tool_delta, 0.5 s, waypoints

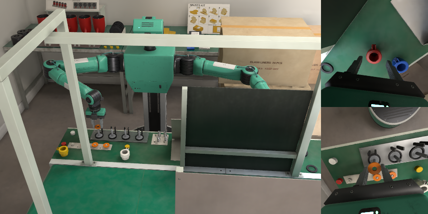R -405 1200 1566, -1 100 0, 100 0 -9, 38. L 615 1216 1392, 0 100 0, -49 0 87, 72. Base. Camera 1293, -1 56 83, 100 2 0

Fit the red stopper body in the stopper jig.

R501499507500500500490 L502500507 B500500500
